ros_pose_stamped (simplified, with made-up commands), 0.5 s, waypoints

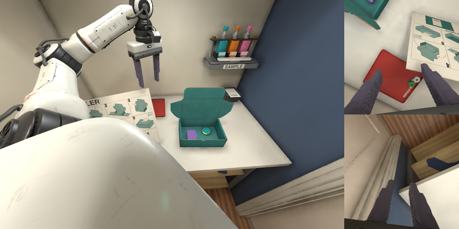R 478 -192 240, 34 8 -94, -24 97 0, 30. L 359 517 297, 0 6 -100, -100 -9 0, 76. Base. Head 50 44. Camera 123 63 556, 46 56 -69, 77 -64 0
right_pose: {position: {x: 0.4781, y: -0.1923, z: 0.2403}, orientation: {x: -0.119, y: 0.977, z: 0.021, w: 0.176}}
right_gripper: {position: 0.0296}
left_pose: {position: {x: 0.3589, y: 0.5170, z: 0.2975}, orientation: {x: -0.738, y: 0.674, z: 0.021, w: 0.020}}
left_gripper: {position: 0.0762}
base: {forward: 0.0000, left: 0.0000, turn_left: 0.000}
head: {pan: 0.880, tilt: 0.759}

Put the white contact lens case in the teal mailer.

right_pose: {position: {x: 0.4780, y: -0.1922, z: 0.2404}, orientation: {x: -0.119, y: 0.977, z: 0.020, w: 0.176}}
left_pose: {position: {x: 0.3450, y: 0.6518, z: 0.2620}, orientation: {x: -0.829, y: 0.558, z: 0.028, w: 0.019}}
base: {forward: -0.0001, left: 0.0001, turn_left: 0.000}
head: {pan: 0.879, tilt: 0.759}
